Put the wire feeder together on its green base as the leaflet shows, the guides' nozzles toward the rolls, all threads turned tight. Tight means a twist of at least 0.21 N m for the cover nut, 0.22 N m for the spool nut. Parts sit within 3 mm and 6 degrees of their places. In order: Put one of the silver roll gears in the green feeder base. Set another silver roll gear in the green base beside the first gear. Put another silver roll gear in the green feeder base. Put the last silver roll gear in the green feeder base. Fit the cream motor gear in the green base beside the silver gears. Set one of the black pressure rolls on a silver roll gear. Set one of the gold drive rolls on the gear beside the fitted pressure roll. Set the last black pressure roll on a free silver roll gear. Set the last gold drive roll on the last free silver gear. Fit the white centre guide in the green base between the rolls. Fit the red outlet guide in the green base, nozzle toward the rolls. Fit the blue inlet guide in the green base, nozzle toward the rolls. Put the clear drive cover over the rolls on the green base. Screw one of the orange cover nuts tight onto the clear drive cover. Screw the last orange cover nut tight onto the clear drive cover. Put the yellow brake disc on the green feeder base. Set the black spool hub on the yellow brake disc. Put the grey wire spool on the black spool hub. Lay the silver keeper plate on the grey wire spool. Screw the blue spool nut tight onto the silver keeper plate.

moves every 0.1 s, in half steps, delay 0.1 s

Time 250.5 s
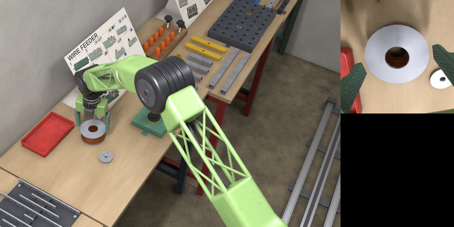C547 R455829531500600500598500481103e514698458

R500510500
R500510500
R500512500
R500512500
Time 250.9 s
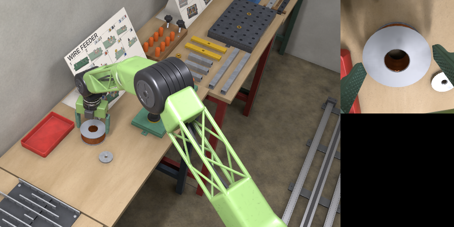C547 R455831531500600500598500481103e514700458

R500510500
R500510500
R500512500
R500512500
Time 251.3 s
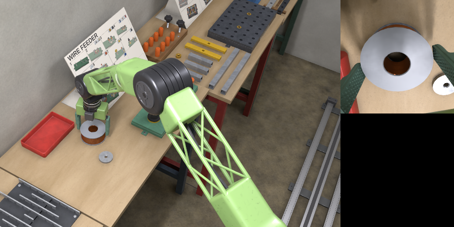C547 R455834531500600500598500481103e513701459

R500512500
R500512500
R500510500
R500506500
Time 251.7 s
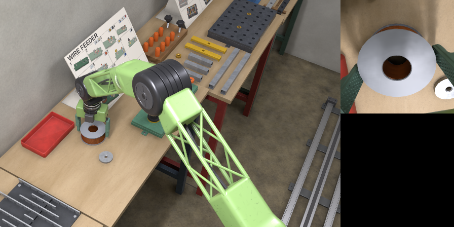C547 R455837531500600500598500481103e513703459

R500504500
R500502500500500500484
hold
hold
